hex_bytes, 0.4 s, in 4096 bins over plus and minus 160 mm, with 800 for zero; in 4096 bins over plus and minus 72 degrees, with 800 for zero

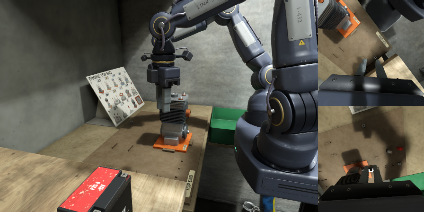R 0 229 959, 0 100 0, 45 0 89, 13. L 10 191 577, 0 100 1, 45 1 -89, 26. Base. Camera 1242, 0 31 95, 100 1 0

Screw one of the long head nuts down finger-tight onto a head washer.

5415685678017FB5CFFF8800800800800800800C32800800800
